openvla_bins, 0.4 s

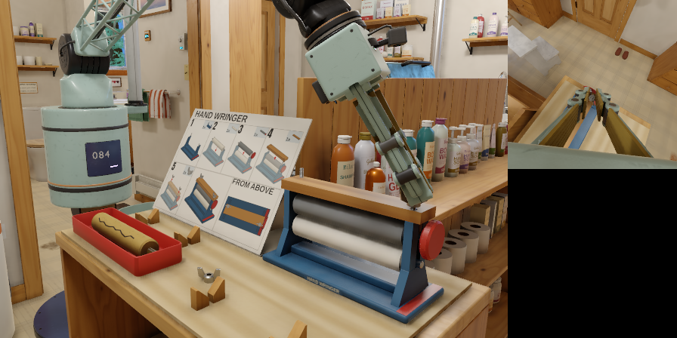R 236 24 606, 47 88 -2, -40 20 -89, 17. Camera 358, 0 -98 -21

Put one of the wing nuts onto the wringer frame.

126 128 127 129 128 128 48
